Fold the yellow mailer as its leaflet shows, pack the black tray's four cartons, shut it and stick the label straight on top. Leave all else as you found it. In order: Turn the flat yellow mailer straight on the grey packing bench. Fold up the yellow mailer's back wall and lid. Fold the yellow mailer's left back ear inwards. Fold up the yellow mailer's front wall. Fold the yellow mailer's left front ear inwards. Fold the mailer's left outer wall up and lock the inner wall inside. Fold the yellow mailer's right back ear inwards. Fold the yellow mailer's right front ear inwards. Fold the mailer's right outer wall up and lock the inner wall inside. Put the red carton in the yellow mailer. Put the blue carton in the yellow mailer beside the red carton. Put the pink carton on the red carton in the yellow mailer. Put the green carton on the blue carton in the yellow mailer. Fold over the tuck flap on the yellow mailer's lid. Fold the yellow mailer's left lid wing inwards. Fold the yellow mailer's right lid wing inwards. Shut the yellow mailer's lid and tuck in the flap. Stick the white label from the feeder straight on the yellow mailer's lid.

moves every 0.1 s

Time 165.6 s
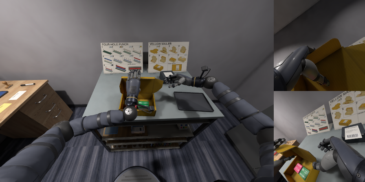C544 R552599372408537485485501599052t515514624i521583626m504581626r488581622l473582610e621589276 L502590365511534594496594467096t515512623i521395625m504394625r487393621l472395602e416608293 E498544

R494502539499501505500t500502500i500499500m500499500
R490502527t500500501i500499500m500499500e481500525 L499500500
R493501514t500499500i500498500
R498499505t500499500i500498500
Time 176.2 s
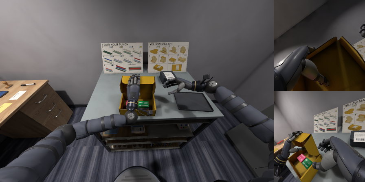C544 R548600356418554482467481593050t515514625i521579626m504580626r488580622l473582610e625589270 L502600368511525596497597475096t515512623i521394624m504394625r488394622l473401605e418611291 E498544

R504509487524484487500 Li499515504
R503509487525484488500e501502496
R501510488526484491500e499505496
R499512490526483494500e496512495 Lr500505501
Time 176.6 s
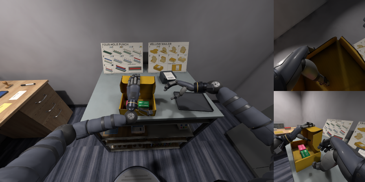C544 R550605350433573488442458570050t515514625i521579626m504580626r488580622l473582610e626590267 L502600368511525596497597475096t515512623i521394624m504394625r488394622l473401605e418611291 E498544

R497514491526483499500e492519497 Lm501509501l501503502
R496514493526482503500e488523499
R495513495526481505500 Lr500504502
R494513497524482507500 Ll500502500
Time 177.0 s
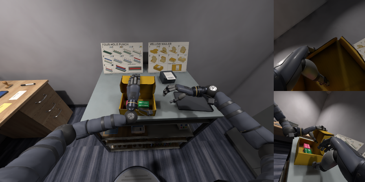C544 R549609346433574499430438537050t515514625i521579626m504580626r488580622l473582610e621599267 L502599368511525596497597475096t515512623i521394624m504394625r488394622l473401605e418611291 E498544

R493512499519484508500 Lm500508501l500500499
R494510501515488507500 Lr500504501l499498499
R496505502508493504500 Ll499497498
Ll499497498
